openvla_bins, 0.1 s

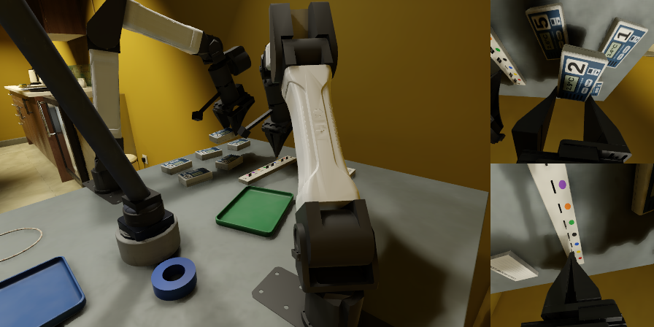R 92 -32 747, 23 79 57, -71 -26 65, 0. L -47 -107 821, 33 72 60, -63 -31 71, 50. Camera 1094, -4 -93 -36

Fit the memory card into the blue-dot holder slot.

128 129 129 129 127 127 0 128 128 128 128 128 128 135
